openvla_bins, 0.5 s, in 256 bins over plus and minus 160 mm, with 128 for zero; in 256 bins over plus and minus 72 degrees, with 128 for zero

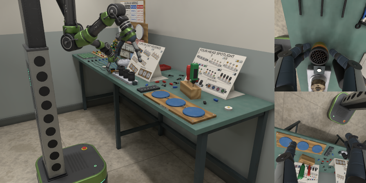R -48 -185 1249, -1 88 47, -83 -27 48, 126, tips 0 -75 146, 12 74 147, -12 74 147. L -222 -188 2182, 0 94 34, 89 -16 43, 50, tips 0 34 145, 12 -34 147, -12 -33 147. Base. Camera 1380, -2 -94 -34

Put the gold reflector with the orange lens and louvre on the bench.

128 128 128 128 128 128 255 128 128 128 128 128 128 128 128 128 128 116 124 128 128 128 117 128 131 128 128 128 128 128 128 128 128 128 128
